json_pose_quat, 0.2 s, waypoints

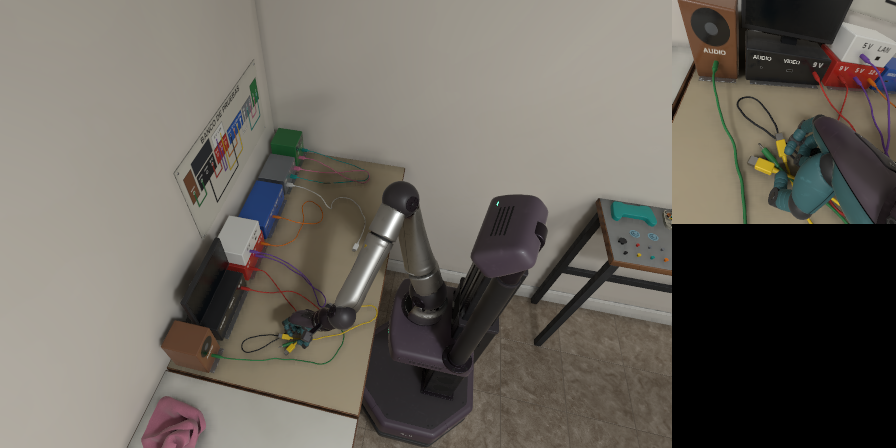R 435 221 27, 17 33 -93, 88 -48 -1, 13, tips 17 28 106, 18 66 108, 7 44 74, -10 40 66, -21 39 60. Base. Camera 191 681 1220, 15 -61 -78, -97 -23 0
{"arm": {"position": [0.435, 0.221, 0.027], "rotation": [0.098, -0.846, -0.498, -0.160], "gripper": 0.013, "thumb": [0.017, 0.028, 0.106], "index": [0.018, 0.066, 0.108], "middle": [0.007, 0.044, 0.074], "ring": [-0.010, 0.040, 0.066], "little": [-0.021, 0.039, 0.060]}, "base": [0.000, 0.000, 0.000]}

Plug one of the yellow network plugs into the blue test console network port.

{"arm": {"position": [0.438, 0.234, 0.019], "rotation": [0.092, -0.845, -0.500, -0.170], "gripper": 0.012, "index": [0.017, 0.067, 0.108], "middle": [0.007, 0.043, 0.073], "little": [-0.021, 0.039, 0.059]}}
